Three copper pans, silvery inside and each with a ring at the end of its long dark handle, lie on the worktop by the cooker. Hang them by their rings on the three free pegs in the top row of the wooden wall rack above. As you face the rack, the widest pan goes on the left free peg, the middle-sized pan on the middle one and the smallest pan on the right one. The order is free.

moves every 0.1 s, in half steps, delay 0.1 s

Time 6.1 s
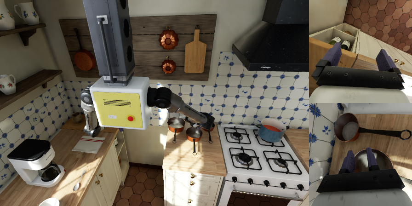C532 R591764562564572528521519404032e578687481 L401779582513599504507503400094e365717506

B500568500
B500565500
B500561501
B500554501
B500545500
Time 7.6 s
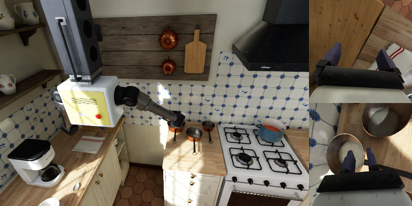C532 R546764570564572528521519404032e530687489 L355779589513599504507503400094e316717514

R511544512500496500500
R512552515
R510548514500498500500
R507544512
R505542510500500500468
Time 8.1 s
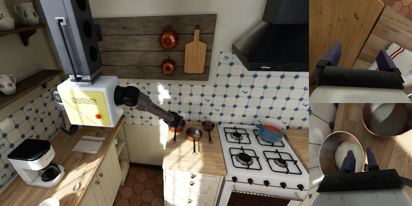C532 R548774573563572529523519404032e525691494 L355779589513599504507503400094e316717514

R505540510
R503536509
R501522506
hold
R500500500
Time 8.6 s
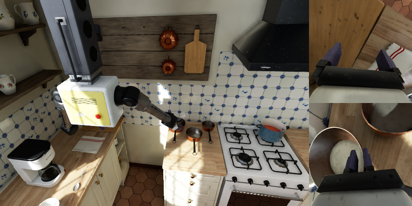C532 R549783575563572529522519404013e518696499 L355779589513599504507503400094e316717514

hold
hold
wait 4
R497498501
R496488500
R495472497
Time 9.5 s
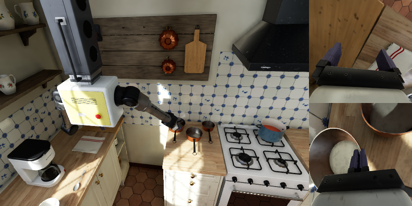C532 R549783575563572529522519404003e518696499 L355779589513599504507503400094e316717514

R494446494
R494426491
R490412489
R489412488
R491420492
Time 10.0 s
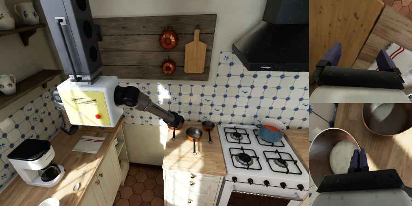C532 R546770572563572528523517404003e526690493 L355779589513599504507503400094e316717514

R493438493
R497462498
hold
hold
hold
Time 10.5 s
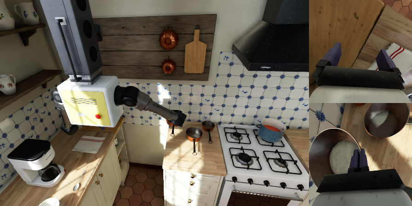C532 R544758570563572528523517404003e532684488 L355779589513599504507503400094e316717514

hold
R502494501506500502500
R493486503509498504500
R480472506516494508500
R459452509525490516500
R440432511531488525500
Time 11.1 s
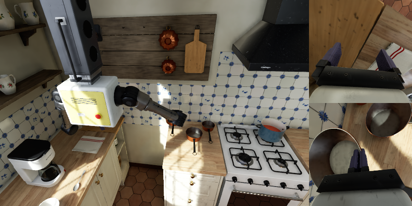C532 R542756571561572532524522405003e533683487 L355779589513599504507503400094e316717514

R427418513536486533500
R416406515538486541500
R413400513534488546500
R412398510528490552500
R415398509523492556500
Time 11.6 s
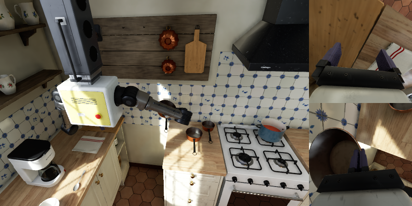C532 R523736573534574558522554419003e540672478 L355779589513599504507503400094e316717514

R414396508518496557500
R414396508512498558500
R414394508507500559500
R416394508501502560500
R416392508495504559500
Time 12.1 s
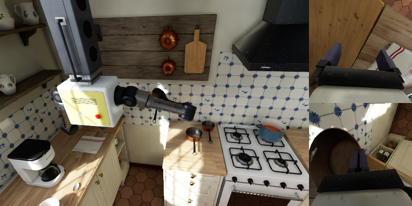C532 R501710575495574567494567426003e545660476 L355779589513599504507503400094e316717514

R416392508491506558500
R415392509485510557500
R417394510481512555500
R416392512478512552500
R418394513476514549500
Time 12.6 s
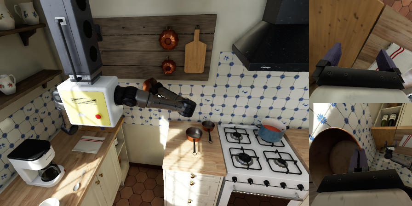C532 R480684576464573558459543420003e545659484 L355779589513599504507503400094e316717514

R419396514473516545500
R420398517471520541500
R423404517472520536500
R424410518472520532500
R426414519473520530500
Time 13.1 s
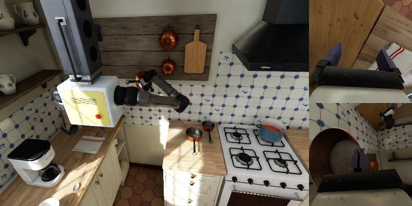C532 R459659579446571545436499423003e537664509 L355779589513599504507503400094e316717514

R428418520474522529500
R426420521474524526500
R426422521472524525500
R427422524473526523500
R423424526475528524500
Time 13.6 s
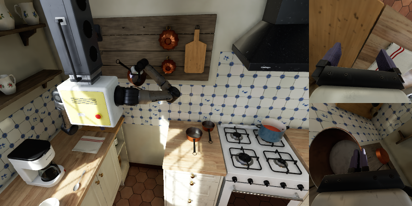C532 R440639584437569536426462444003e523660535 L355779589513599504507503400094e316717514

R421424530476530522500
R418428530476532522500
R416428534474534521500
R412430536477538521500
R410432539479540522500
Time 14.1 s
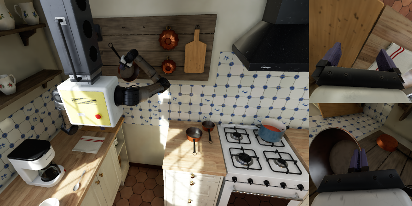C532 R419621592434566536426436481003e504648555 L355779589513599504507503400094e316717514

R405434543480542523500
R401438546483546522500
R396442550486548522500
R398450551489550521500
R401458553492550519500
